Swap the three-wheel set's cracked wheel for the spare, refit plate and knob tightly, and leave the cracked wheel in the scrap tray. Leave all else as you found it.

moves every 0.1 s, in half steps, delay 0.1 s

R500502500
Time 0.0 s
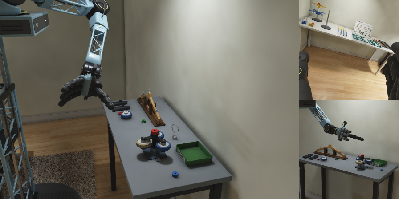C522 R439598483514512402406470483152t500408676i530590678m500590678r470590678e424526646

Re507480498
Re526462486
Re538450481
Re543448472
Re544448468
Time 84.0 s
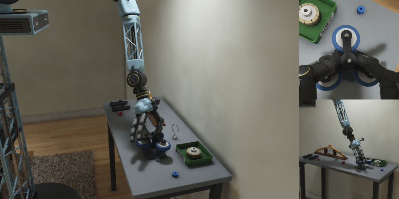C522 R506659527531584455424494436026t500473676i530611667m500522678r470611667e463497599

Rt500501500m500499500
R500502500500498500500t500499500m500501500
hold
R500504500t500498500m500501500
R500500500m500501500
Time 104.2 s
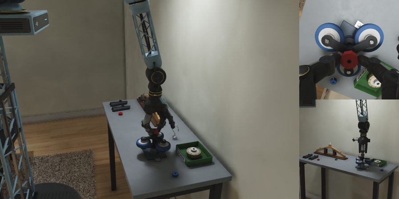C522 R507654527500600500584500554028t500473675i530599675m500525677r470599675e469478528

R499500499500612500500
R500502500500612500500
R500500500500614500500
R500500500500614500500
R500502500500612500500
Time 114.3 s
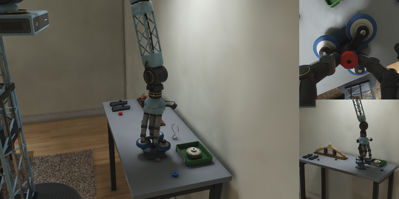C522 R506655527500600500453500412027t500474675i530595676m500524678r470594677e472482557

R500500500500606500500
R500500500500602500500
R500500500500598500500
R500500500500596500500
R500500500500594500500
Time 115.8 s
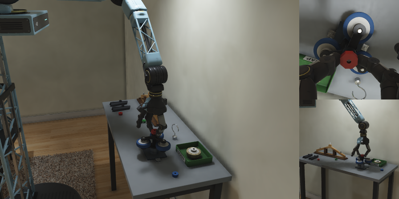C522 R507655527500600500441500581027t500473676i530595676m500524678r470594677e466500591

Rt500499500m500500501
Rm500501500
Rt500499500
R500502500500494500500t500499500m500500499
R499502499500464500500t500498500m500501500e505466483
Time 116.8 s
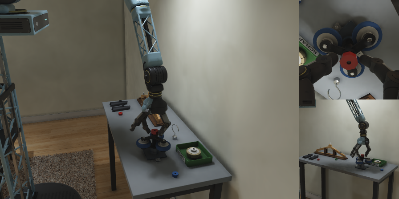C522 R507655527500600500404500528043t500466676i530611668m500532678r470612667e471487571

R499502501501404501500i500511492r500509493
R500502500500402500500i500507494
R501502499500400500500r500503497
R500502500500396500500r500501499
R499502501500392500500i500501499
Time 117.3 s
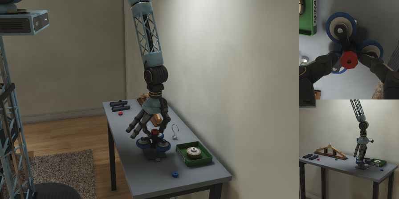C522 R507655527500600499418499443043t500466676i530624657m500532678r470624658e472482559

R499502499501392501500
R499502499501392501500
R500502500501392501500
R499502501501390499500
R500502500501390499500
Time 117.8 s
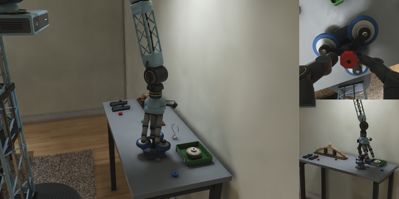C522 R507655527499600500501500400043t500466676i530624657m500532678r470625657e471479546

R499502499500392500500
R501500499500392500500
R501502501501392501500
R500502500501392501500
R499502499500392500500
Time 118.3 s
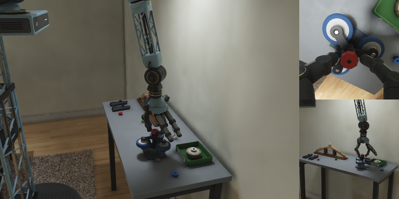C522 R507655527500600500584500445043t500466676i530624657m500532678r470625657e471479536

R500502500500392500500
R501502501500392500500
R500502500500392500500
R499502499500392500500
R500502500500392500500
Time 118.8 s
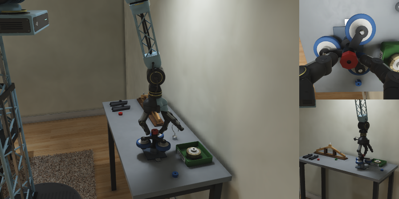C522 R507655527500600500592500539043t500466676i530624657m500532678r470625657e469478527

R500502500500392500500
R500502500500390500500
R500502500501390501500
R500502500501392501500
R501502499500392500500
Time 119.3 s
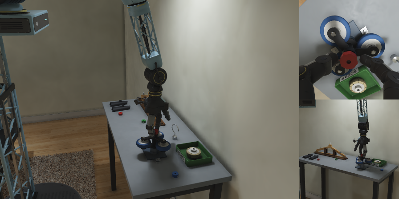C522 R507655528500600500519500598043t500466676i530624657m500532678r470625657e467480515

R500504500500392500500
R499504501500394500500
R500502500500428500500
R503502500500468500500
R501502501
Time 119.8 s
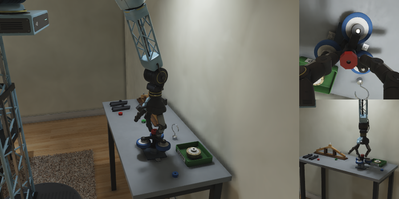C522 R507655527500600500442500581043t500466676i530624657m500532678r470625657e464483506

hold
Rt500501500m500498500
R499502499501502499500t500505500m500495500
R500500500501504499500t500508500m500494500
R500500500500504500500t500505500m500494500
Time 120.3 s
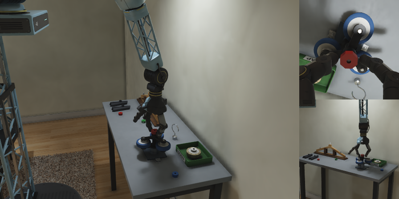C522 R507655528500600500441500581037t500468676i530624657m500529678r470625657e464483506

Rt500505500m500494500
Rt500502499m500496499
R500502500500504500500t500511496i500497503m500484494r500496503
R500502500500536500500t500519493i500494505m500473488r500493506
R500502500500576500500t500520493i500493506m500471488r500493506
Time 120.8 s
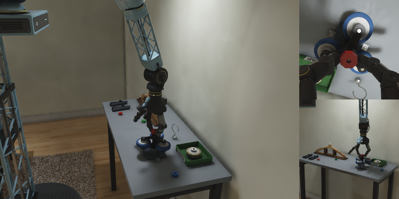C522 R507655528500600500445500583028t500472675i530623658m500524678r470622659e464482507

R500502500500602500500t500520493i500492506m500471488r500492506
R500500500500612500500i500492506r500492506
R500500500500614500500i500492506r500492506
R499502499500614500500t500519493i500492505r500492505
R497500500500614500500i500492505m500472488r500492505
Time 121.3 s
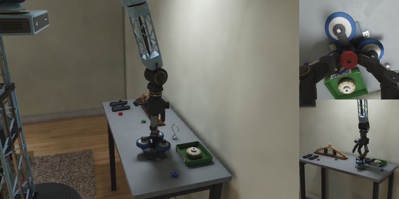C522 R507655527500600501534499594027t500473675i530611667m500524678r470611668e468479519

R499500501500614500500i500492505r500493504
R499500501500614500500i500492505r500493504
R497500500500614500500t500518494i500491504
R499500501499612501500
R500500500499612501500i500495502r500497501
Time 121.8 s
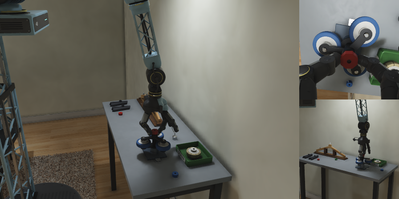C522 R507655527501600500598499520027t500474675i530598675m500524678r470600674e470478530

R500500500500614500500
R499500501500614500500m500473489r500497501
R499500499500614500500r500497501
R500502500500612500500t500517494r500497501
R500500500500612500500
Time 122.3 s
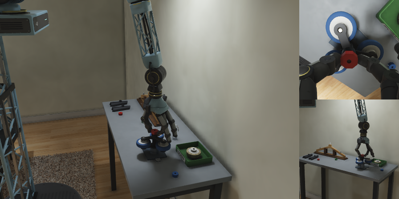C522 R507655527500600500568500427027t500474675i530595676m500524678r470596676e471479540

R500500500500614500500
R500502500500614500500
R500500500500614500500e498486542
R500500500500612500500
R500502500500614500500
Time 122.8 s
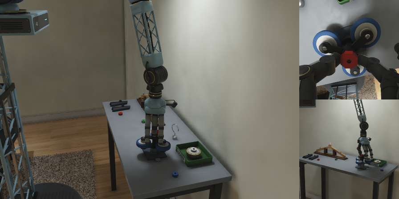C522 R507655527500600500474500403027t500473675i530595676m500524678r470594676e472480550

R500502500500612500500
R500500500500610500500
R500500500500606500500
R500502500499602501500
R500500500499586501500
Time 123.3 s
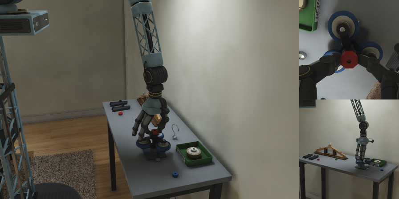C522 R506655527500600501406500467027t500473675i530595676m500524678r470594676e471484564

R500500500500550500500
hold
hold
R501502499500498500500t500515495m500477491
R500502500500496500500t500506498m500490497
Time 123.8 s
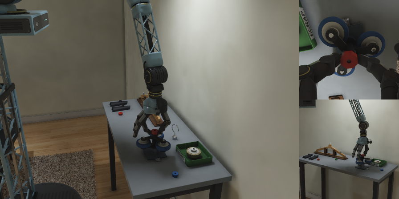C522 R507655527500600500400500496028t500473675i530595676m500524678r470594676e471485567

Rt500499500m500499500
R500502500500500500500m500501500
R500502500t500499500
R500498500
R500478500499498499500t500498500m500501500
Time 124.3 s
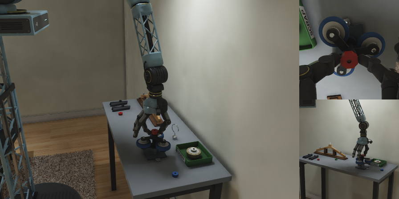C522 R507655527500600500400500493032t500471676i530595676m500527678r470594676e471485567

R500458500497494497500t500494500i500507497m500506500r500507497
R496448502493484496500t500490500i500518490m500511500r500516491
R493452502488472492500t500488500i500520488m500512500r500517491
R492458503486466489500t500488500i500518488m500511500r500516490
R493464499487466488500t500489500i500512491m500509500r500514490
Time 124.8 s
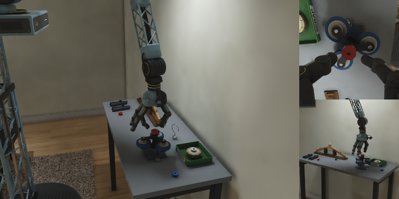C522 R506644527505600495402504479054t500461676i530613666m500538678r470611668e469471566

R492472500490468488500t500493500i500509493r500511491
R493478499493474490500r500508494
R491480497493476493500
R490480502494476492500i500501499
R490480505494474489500e474454390
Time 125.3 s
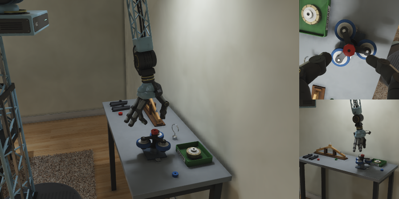C522 R504637527516598489412509454069t500453676i530624657m500545678r470624657e466458541

R491476497494472486500e472460399
R489472500494466486500e467462403
R489468503492464485500
R489466500494464483500
R489468498497466483500
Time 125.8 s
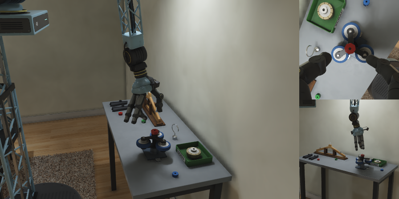C522 R502629528531594489430515430069t500453676i530624657m500545678r470624657e459453516

R492470500498474487500
R494476500500482492500
R499488501501490496500
R500498500
hold
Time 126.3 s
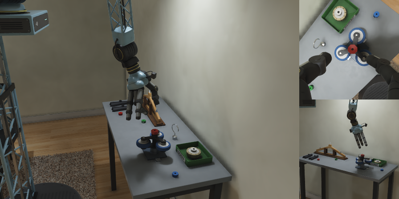C522 R501623528540591494445519419069t500453676i530624657m500545678r470624657e455451506

hold
hold
hold
hold
hold
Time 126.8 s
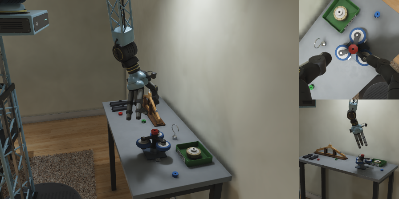C522 R501623528540591494445519419069t500453676i530624657m500545678r470624657e454451506

hold
hold
hold
hold
hold
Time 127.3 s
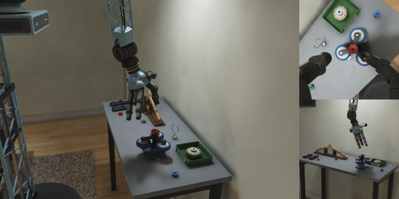C522 R501623528540591494445519419069t500453676i530624657m500545678r470624657e454451506

hold
hold
hold
hold
hold
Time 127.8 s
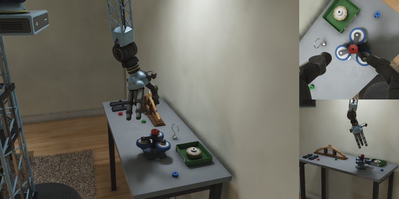C522 R501623528540591494445519419069t500453676i530624657m500545678r470624657e455451506

done
